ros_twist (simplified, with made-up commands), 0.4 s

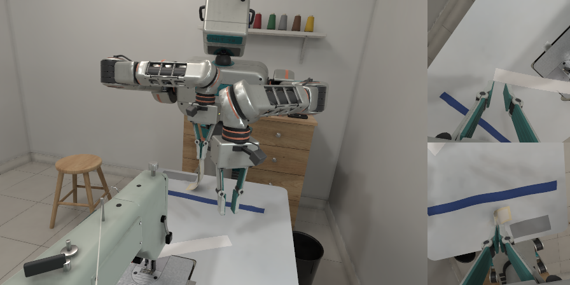R 501 15 895, -1 -1 -100, -4 -100 1, 1. L 748 149 866, 0 0 -100, 49 -87 0, 23. Camera 1326 204 1226, -93 -17 -32, -20 98 7

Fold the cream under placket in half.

right_twist: {linear: {x: 0.004, y: 0.128, z: -0.129}, angular: {x: 0.00, y: 0.00, z: 0.00}}
right_gripper: {position: 0.002}
left_twist: {linear: {x: 0.000, y: 0.000, z: 0.000}, angular: {x: 0.00, y: 0.00, z: 0.00}}
left_gripper: {position: 0.023}
